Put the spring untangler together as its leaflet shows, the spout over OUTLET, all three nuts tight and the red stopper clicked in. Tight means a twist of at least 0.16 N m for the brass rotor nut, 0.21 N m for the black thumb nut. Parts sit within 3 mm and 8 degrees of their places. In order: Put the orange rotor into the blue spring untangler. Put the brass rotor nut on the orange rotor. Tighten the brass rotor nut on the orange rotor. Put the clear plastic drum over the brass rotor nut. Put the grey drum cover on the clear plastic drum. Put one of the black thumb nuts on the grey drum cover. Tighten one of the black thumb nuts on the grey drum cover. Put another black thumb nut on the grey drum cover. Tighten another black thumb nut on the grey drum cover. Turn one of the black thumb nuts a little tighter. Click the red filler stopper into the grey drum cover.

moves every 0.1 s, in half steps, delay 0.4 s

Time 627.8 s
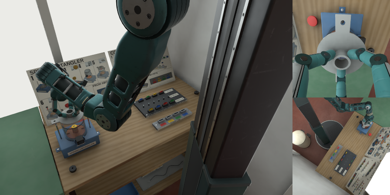C536 R417642414500600500507500400028t500479652i520511652m480511652e474599364

R501508502502502499500
R500512500
R499512498
R500512500
R500510500
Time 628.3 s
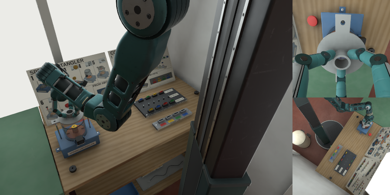C536 R417643414500600500507500400028t500479652i520511652m480511652e474599364

R500510500
R500512500
R500512500
R500510500
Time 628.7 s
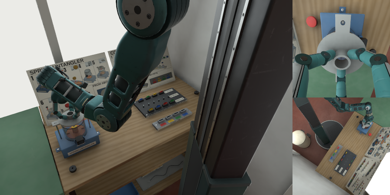C536 R417645414500600501507501400028t500479652i520511652m480511652e474599363

R500508500
R502506499
hold
Ri489493495m511493495
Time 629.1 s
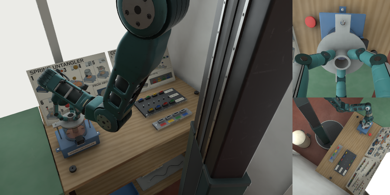C536 R417648414500600501506501400028t500479652i520511652m480511652e475599363

hold
hold
R500502500t500506498i493496497m507495497
Rt500501500i499499500m501499500
R500500500t500499500i501500500m499500500
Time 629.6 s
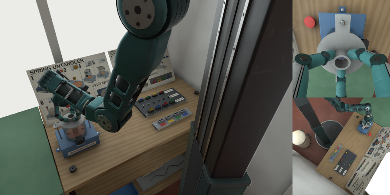C536 R417648414500600501506501400030t500477653i521512652m479512652e475599363

Rt500498500i501501500m499501500
Rt500498500i502501500m498501500
Rt500498500i502501500m498501500
Rt500495500i504502500m496502500
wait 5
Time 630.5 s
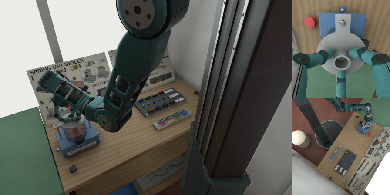C536 R417649414500600501506501400038t500473653i524514652m476514652e475599363

R500492500
R500476500
R499462494
R503458483
R505462469
R507474450
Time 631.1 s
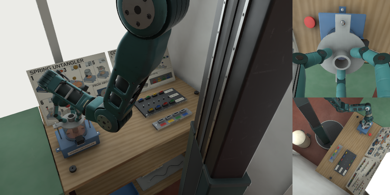C536 R417647414500600501507501400042t500471653i525515652m475515652e475599363

R508488434498498501500
R509506416
R510524409
R511540411
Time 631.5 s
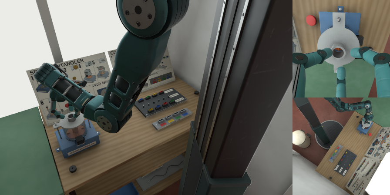C536 R418639409500600501507501400042t500471653i525515652m475515652e476600361

R511552420
R509568431497498499500
R507580444
R504590458498498501500
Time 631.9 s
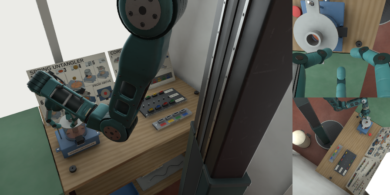C536 R420642392500600501507501400042t500471653i525515652m475515652e482602353

R503592470
R502588481
R502576490
R500556496
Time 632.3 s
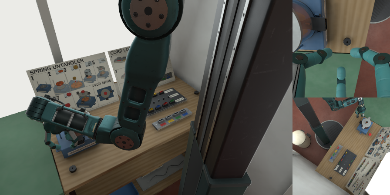C536 R421656378500600500508500400042t500471653i525515652m475515652e488604350

R499534498
R500514500
hold
hold
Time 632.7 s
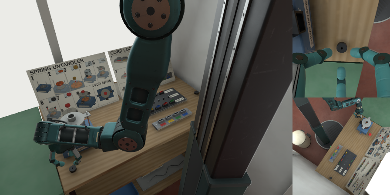C536 R422674375500600500509500400042t500471653i525515652m475515652e487604349

hold
R500510500
R500520500
R500528500
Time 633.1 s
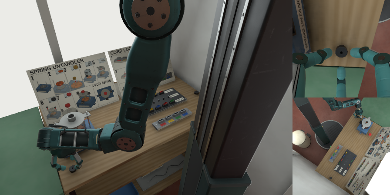C536 R422677374500600500509500400042t500471653i525515652m475515652e487604349

R500532500
R500528500
R500518500
R500508500
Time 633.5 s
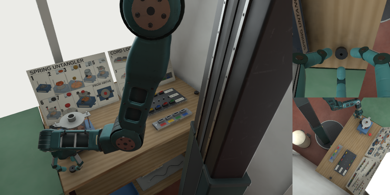C536 R422680374500600500509500400042t500471653i525515652m475515652e486603349

hold
hold
Rt500503500i498499500m502499500
Rt500505500i496498500m504498500
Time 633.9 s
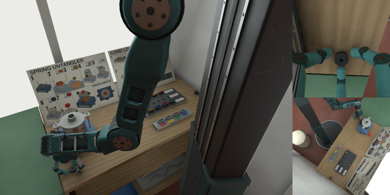C536 R422685374500600500509500400042t500471653i525515652m475515652e485603350

Rt500505500
Rt500505500i496498500m504498500
Rt500505500i496498500m504498500
Rt500505500i496498500m504498500
Rt500505500i496498500m504498500
Rt500501500i499499500m501499500
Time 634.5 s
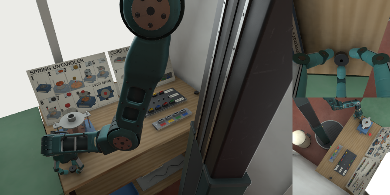C536 R422685374500600500509500400034t500476652i522513652m478513652e485603350

Rt500505498i494497497m506497497
Rt500509495i489494494m511494494
Rt500511494i486492492m514492492
Ri487492493m513492493
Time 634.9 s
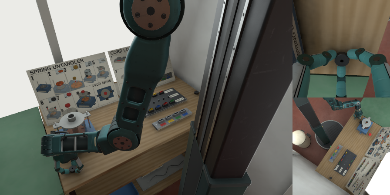C536 R422685374500600500509500400027t500480653i520511653m481511653e485603350

Ri487493494
Rt500510496
hold
R500496500
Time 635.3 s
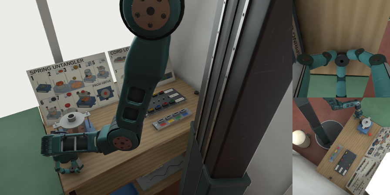C536 R422685374500600500509500400024t500481652i518511652m482510652e485603350

R500478500
R498454501
R495430509502490499500
R492416515502478499500
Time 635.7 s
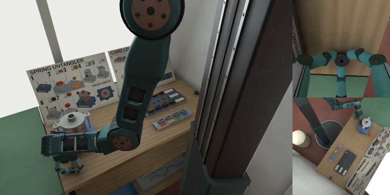C536 R422684374500600500509500400024t500481652i518511652m482510652e485603350

R485414525500468500500
R480420532499464498500
R475426541499462498500
R470430545500462500500
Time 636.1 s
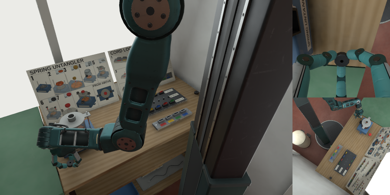C536 R421671376500600501516501401024t500481652i518511652m482510652e489604349

R469434550500462500500
R466438554502462499500
R463442557502462499500
R461448558500462500500
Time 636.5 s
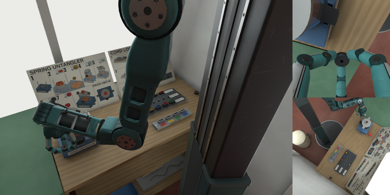C536 R416655384500600500542500409024t500481652i518511652m482510652e487604351

R463460557500466500500
R468474553501472502500
R477494540501484502500
R485512525
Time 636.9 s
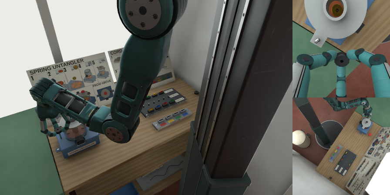C536 R408643396500600500565500424024t500481652i518511652m482510652e479601357

R494520510500496500500
R497516504500494500500
R500508500
R500502500500498500500
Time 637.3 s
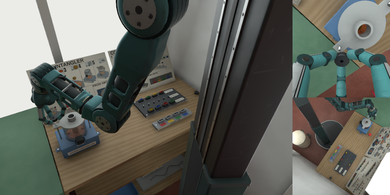C536 R403641404500600500574500433024t500481652i518511652m482510652e473598363

hold
hold
R500500500
R500504500
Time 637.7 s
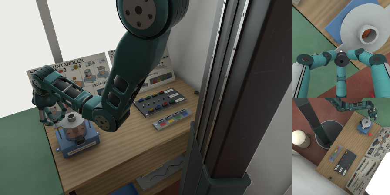C536 R403643405500600500576500436024t500481652i518511652m482510652e473598363

R500510500
R500512500
R500512500
R500512500
R500512500
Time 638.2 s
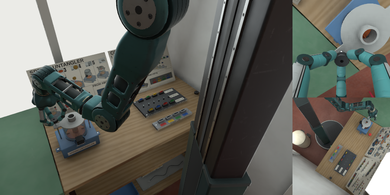C536 R402644405500600500577500436024t500481652i518511652m482510652e473598363

R500510500
R500508500
R500506500
hold
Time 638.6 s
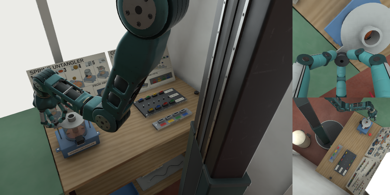C536 R402647405500600500576500436024t500481652i518511652m482510652e474599363

hold
R500502500500504500500t500514493i484490491m516490491
R500502500500512500500i483489490m517490491
R501504497500544500500t500514493i482489490
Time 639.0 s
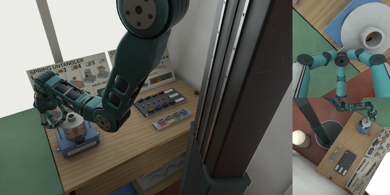C536 R402648405500600500576500436024t500481652i518511652m482510652e474599363

R501502497499578498500i483489491
R499502498499598498500
R499502498500602500500
R499502498502602499500
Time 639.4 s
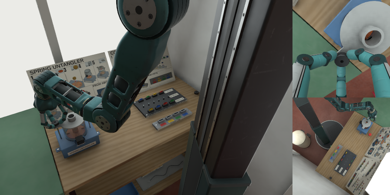C536 R402648405500600500567500426024t500481652i518510651m482510652e473598362

R499502498502602499500
R498502496500600500500
R496502497500600500500
R497502499499600498500
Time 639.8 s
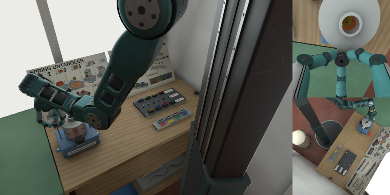C536 R403648405500600500502500400023t500481652i518510651m482510652e464594363

R497502499499594498500
R497502499499562498500
hold
hold
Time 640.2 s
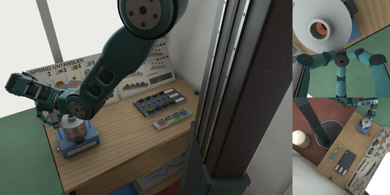C536 R403648405500600500436500423023t500481652i518510651m482510652e453586367

hold
Rt500507497i491494496m509495496
R497500499500498500500t500499500i499500500m501500500
R499500498500488500500i501500500m499500500
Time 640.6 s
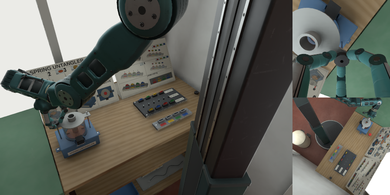C536 R403648405501600500418501443023t500481652i518510651m482510652e448582370

R499500498500470500500t500499500i501501500m499501500
R498500496498436501500t500499500i502501500m498501500
R499500498498402501500t500498500
R501500497500384500500t500499499
R502500499503380501500
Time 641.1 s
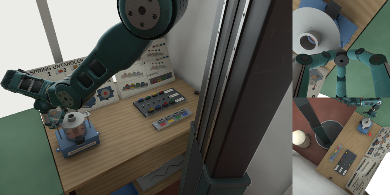C536 R403648405501600500421501438027t500479652i519511652m481511652e450583369

R502500499501380502500
R503500501500382500500
R503500501500384500500t500501500i499500500
R501500502501390502500
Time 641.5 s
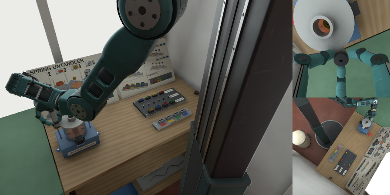C536 R403648405501600499480500402031t500476652i521512652m480512652e462593363

R498500501501428502500
R500500500501472502500
hold
hold
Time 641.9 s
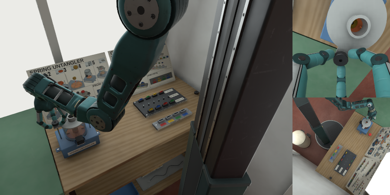C536 R403648405501600500561499420031t500476652i521512652m479512652e473598362

hold
hold
hold
R502502499
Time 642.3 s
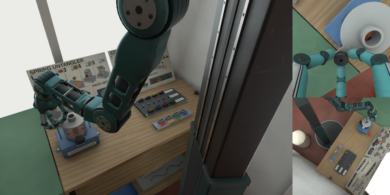C536 R403647405500600501577501436031t500477652i520512652m479512652e474599362

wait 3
Rt500499500i496498500m504498500
hold
R502500499500502500500
R500500500500504500500i499500500m501500500
R500500500500512500500t500506498i493496496m507496496
R498500501500526500500t500512496i486492493m514492493
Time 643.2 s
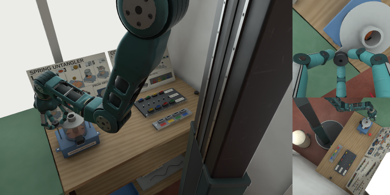C536 R403648405500600500576500435029t500476652i519511652m481511652e474599362

R500500500500562500500t500513495i484491491m516491491
R500500500500598500500t500509496i489493494m512493494
R498500501500616500500t500510496i489493494m513492493
R498498501500620500500t500512495i487493493m515491492
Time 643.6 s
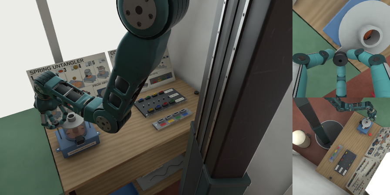C536 R403648405500600500572500431026t500476652i517510652m482510652e474599362

R499498503500620500500t500513494i485492492m517490491
R499500503500620500500t500514494m517490490
R501498502499622498500
R502498504499612498500m517489490
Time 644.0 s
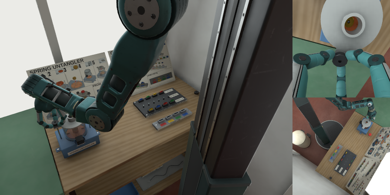C536 R403648404500600500511500401024t500477652i516509651m483510652e464595363

R504498503499572498500
R505498502499530498500
R504498500i484491491m517489490
hold
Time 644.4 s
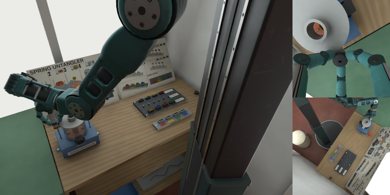C536 R402648404500600500431500427024t500478651i516509651m483510652e451584368

R503498501500500500500
hold
hold
hold
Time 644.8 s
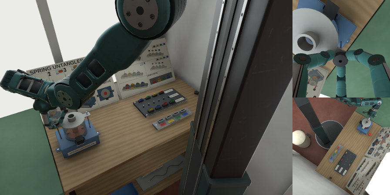C536 R402648404501600500417501445024t500478651i516509651m483510652e448582370

R504498500498498501500t500511495i486492493m515491492
R505498502498494501500t500505498i494497497m506496497
R505498502498484501500t500499500i501500500m499500500
R505498502498470501500
R503500501499434503500t500498500i501500500m499501500
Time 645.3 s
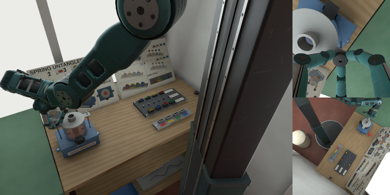C536 R402648404501600501416501445024t500478651i516509651m483510652e448582370

R502502499499398503500t500497500i501501499m499500499
R502500499500382500500t500498500
R502500499500378500500t500499500
R499500498501378502500t500501500
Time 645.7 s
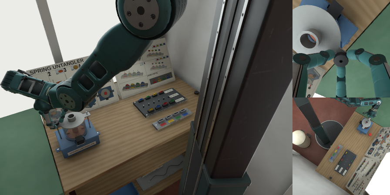C536 R403648405500600500432500426029t500477651i519511652m480511652e452585368

R500500500501378502500
R500500500501380502500i501501500m499500500
R501500502501386502500t500499500i503502500m498501500
R498498501500426504500i503502501m498501501
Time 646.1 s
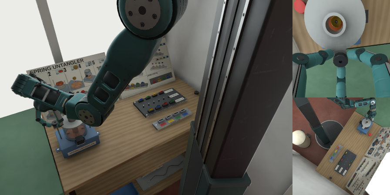C536 R403648405501600499511499401031t500475651i519511651m479512651e465595363

R496498502500470504500
R497500499
Rt500499500m499500500
Rt500499501
